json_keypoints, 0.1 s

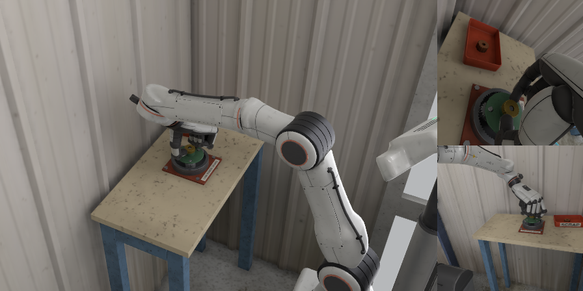R 594 -226 798, 1 0 -100, -34 -94 0, 13, tips 26 43 155, 25 90 156, 9 64 89, -14 62 80, -31 59 72. Camera 17 874 1880, 31 -70 -65, -91 -42 2
{"arm": {"points": [592.2, -226.1, 918.2, 599.3, -210.6, 798.2, 587.8, -242.0, 798.1], "thumb": [25.7, 42.6, 155.5], "index": [24.7, 90.4, 156.3], "middle": [9.0, 64.4, 89.1], "ring": [-14.2, 61.5, 79.7], "little": [-31.1, 59.3, 72.2]}}

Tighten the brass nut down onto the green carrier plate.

{"arm": {"points": [592.1, -226.7, 918.3, 597.4, -209.9, 798.4, 589.3, -243.4, 798.3], "thumb": [25.7, 41.6, 154.5], "index": [24.7, 92.4, 155.3], "middle": [9.1, 63.6, 89.8], "ring": [-14.4, 61.9, 79.4], "little": [-30.4, 58.9, 72.6]}}
